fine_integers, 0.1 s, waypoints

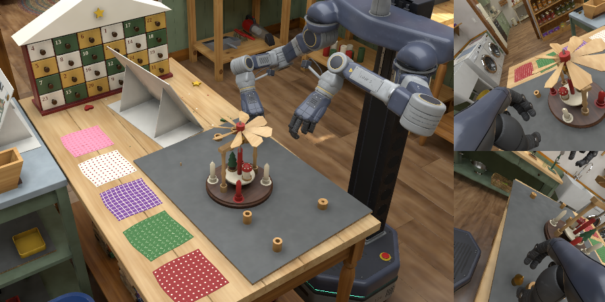R 347 -218 70, -8 3 -100, 33 94 0, 39, tips 15 20 124, 23 74 126, 7 74 126, -10 40 66, -22 39 59. L 420 91 252, 4 -16 -99, -97 -23 0, 26, tips 15 -26 125, 24 -67 125, 7 -67 125, -10 -40 66, -22 -39 60. Base. Camera 1349 1079 1166, -44 -67 -60, -83 55 0
34689,-21810,6964,-5102,-30117,-245,3924,1470,1960,12449,2336,7401,12572,651,7366,12560,-983,4016,6611,-2159,3930,5909,42039,9122,25174,23803,-18747,1967,2614,1470,-2623,12462,2364,-6729,12534,660,-6746,12530,-999,-4000,6561,-2158,-3901,5962,0,0,0

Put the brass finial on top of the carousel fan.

34707,-21805,6456,-5122,-30119,-230,3781,1464,2216,12449,2334,7154,12571,649,7118,12558,-982,4015,6592,-2139,3931,5880,42060,9134,25178,23819,-18738,1947,2670,1482,-2608,12465,2365,-6809,12533,662,-6740,12533,-1001,-4009,6479,-2101,-3899,5910,-3,2,-1
